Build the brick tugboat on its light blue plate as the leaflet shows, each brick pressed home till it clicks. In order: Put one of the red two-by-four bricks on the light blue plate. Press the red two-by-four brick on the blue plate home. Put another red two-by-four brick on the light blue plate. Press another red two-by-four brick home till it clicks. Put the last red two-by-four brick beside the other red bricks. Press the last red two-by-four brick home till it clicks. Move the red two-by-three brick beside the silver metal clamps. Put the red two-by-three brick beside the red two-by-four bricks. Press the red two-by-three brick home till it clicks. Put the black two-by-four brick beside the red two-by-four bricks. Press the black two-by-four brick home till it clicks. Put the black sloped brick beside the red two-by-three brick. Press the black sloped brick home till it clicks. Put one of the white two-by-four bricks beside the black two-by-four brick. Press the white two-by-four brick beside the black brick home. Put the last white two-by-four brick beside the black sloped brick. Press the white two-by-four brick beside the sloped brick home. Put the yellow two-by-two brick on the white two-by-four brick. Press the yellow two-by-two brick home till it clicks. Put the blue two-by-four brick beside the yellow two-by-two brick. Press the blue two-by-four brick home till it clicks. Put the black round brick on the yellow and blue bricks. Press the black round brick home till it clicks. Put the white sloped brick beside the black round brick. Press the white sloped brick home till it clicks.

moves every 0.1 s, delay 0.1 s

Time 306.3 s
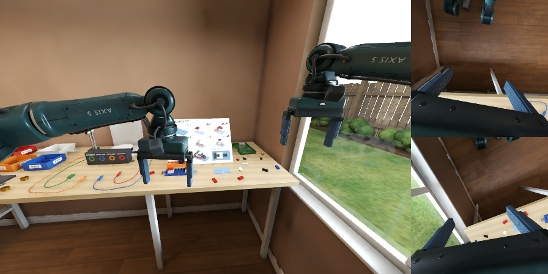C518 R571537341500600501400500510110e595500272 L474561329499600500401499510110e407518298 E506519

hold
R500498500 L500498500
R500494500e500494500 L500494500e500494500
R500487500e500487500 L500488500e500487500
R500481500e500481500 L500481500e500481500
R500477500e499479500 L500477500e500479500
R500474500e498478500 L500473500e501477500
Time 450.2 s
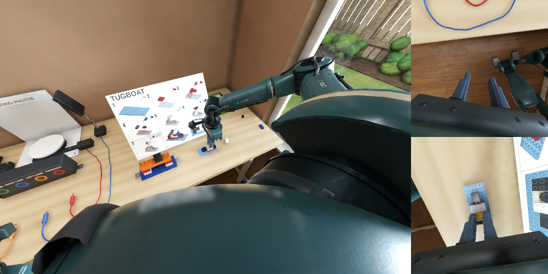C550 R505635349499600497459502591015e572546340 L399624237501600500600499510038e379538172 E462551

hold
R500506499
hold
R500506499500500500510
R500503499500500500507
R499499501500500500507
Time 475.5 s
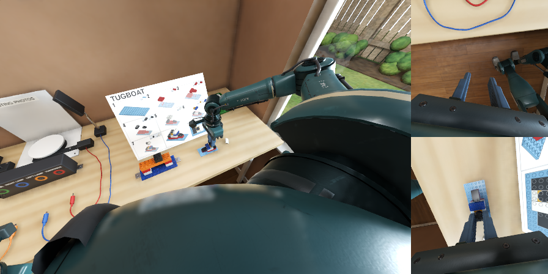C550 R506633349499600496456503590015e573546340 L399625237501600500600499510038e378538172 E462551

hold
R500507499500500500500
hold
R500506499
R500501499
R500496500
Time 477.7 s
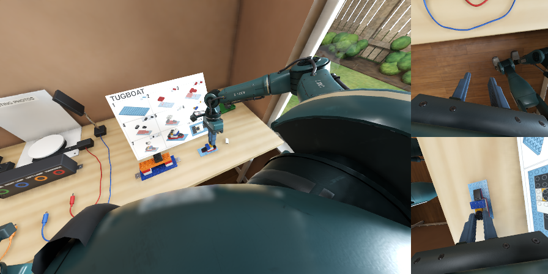C550 R506632349499596471458525587015e571547341 L399624237501600500600499510038e379538171 E462551

R499503499
R500505500
R500505500
hold
hold
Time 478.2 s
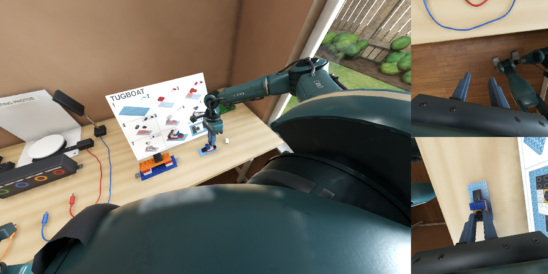C550 R506633349498596472458525587015e570547341 L399624237501600500600499510038e379538172 E462551

R500500500505499500500
R500500500509499500500
R500500499507500500500
R501500497
R500500497501500500500
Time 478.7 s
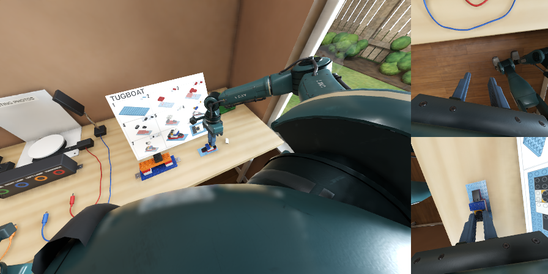C550 R506633349499598480458517589015e572546340 L399624237501600500600499510038e379538172 E462551

hold
R499500499501500501500
R499500499
R499502499501500501500
R500503499
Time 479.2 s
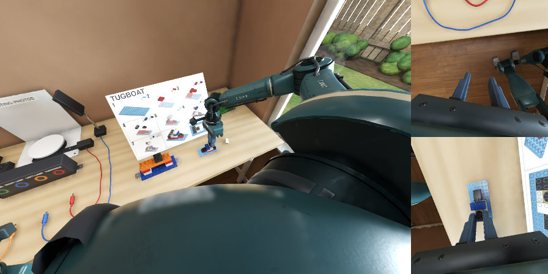C550 R506633348498598481457516589015e572546340 L399624237501600500600499510038e379538171 E462551

R500505499506499499500
R500506499511499498500
R500506499512499498500
R500506499510499499500
R500506499507500499500
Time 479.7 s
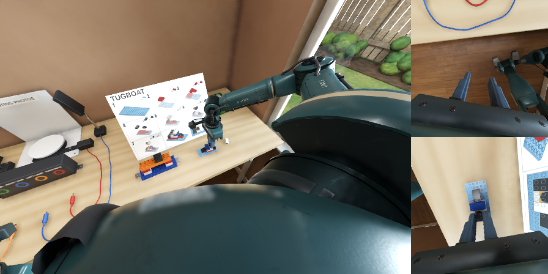C550 R506634348499600496456503590015e573546340 L399625237501600500600499510038e378538172 E462551

hold
hold
hold
R500503500500500500510
R500501500
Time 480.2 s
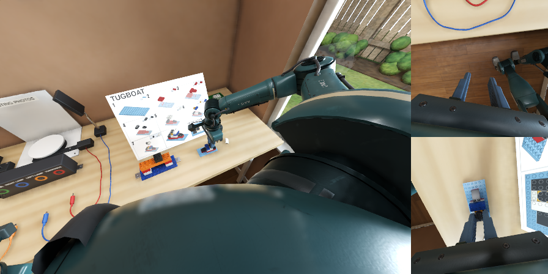C550 R506634348500600501457499590017e573546340 L399624237501600500600499510038e378538172 E462551

R500500500
R500497500
R500491500500502500500
R499486500499503500500
R497489499499503500500
